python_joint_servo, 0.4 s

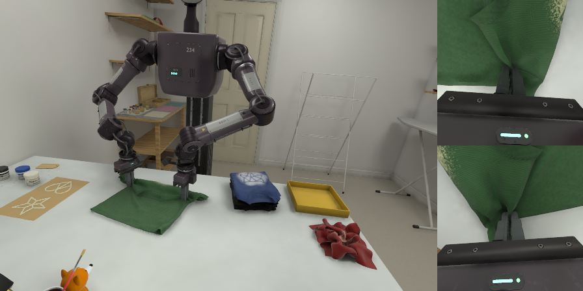R joints 22 37 -57 93 -72 -48 47, 343 -158 16, -2 0 -100, 97 -26 -2, 4. L joints 47 33 -90 92 -64 -35 45, 354 111 17, 0 -1 -100, -100 8 0, 4. Torso joints 828. Base. Camera 1106 424 548, -91 -22 -34, -26 96 7
right.servo_j([0.388, 0.648, -0.988, 1.628, -1.265, -0.843, 0.824])
right.gripper.move(0.004)
left.servo_j([0.822, 0.583, -1.567, 1.604, -1.112, -0.619, 0.786])
left.gripper.move(0.004)
torso.move(0.828)
base.move(0.000, 0.000, 0.000)

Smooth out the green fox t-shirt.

right.servo_j([0.378, 0.673, -0.990, 1.696, -1.280, -0.867, 0.844])
right.gripper.move(0.002)
left.servo_j([0.819, 0.611, -1.565, 1.678, -1.127, -0.666, 0.837])
left.gripper.move(0.006)
